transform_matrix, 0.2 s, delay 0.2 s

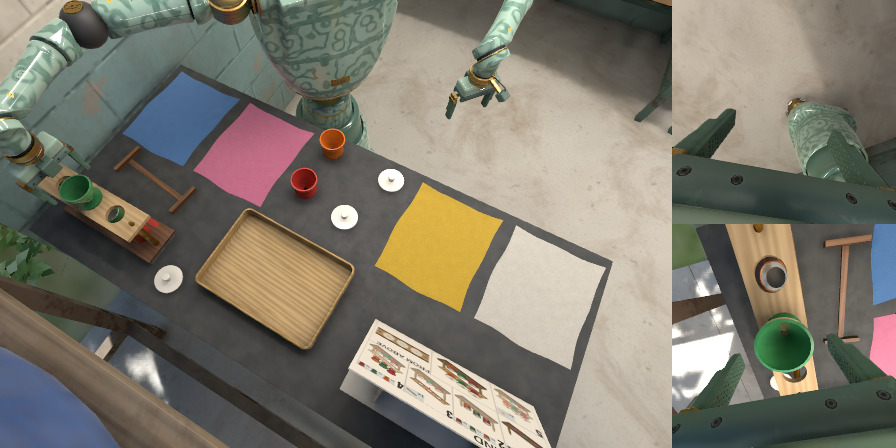R 284 -741 242, 0 0 -100, -64 77 0, 99. L 342 333 85, 0 0 -100, 0 -100 0, 110. Base. Camera 935 -290 1035, -37 12 -92, 35 93 -2
right matrix: -0.772 -0.635 0.003 0.284 -0.635 0.772 -0.004 -0.741 0.000 -0.005 -1.000 0.242; gripper: 0.099
left matrix: 1.000 0.001 -0.001 0.342 0.001 -1.000 0.000 0.333 -0.001 0.000 -1.000 0.085; gripper: 0.110
base: 0.000 0.000 0.000

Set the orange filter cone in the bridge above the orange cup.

right matrix: -0.772 -0.635 0.001 0.285 -0.635 0.772 -0.003 -0.732 0.001 -0.003 -1.000 0.244
left matrix: 1.000 0.001 -0.001 0.343 0.001 -1.000 0.000 0.333 -0.001 0.000 -1.000 0.085
